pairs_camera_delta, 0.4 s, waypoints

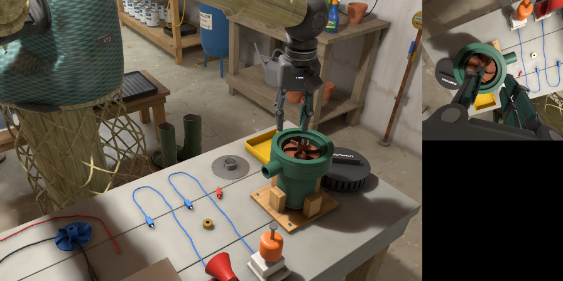R 186 -49 791, 2 82 58, -100 -2 7, 42. Camera 688, -3 -82 -57

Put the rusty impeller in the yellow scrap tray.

position x=+36 y=+39 z=+32 rotation rx=-0.1 ry=+0.3 rz=-0.4
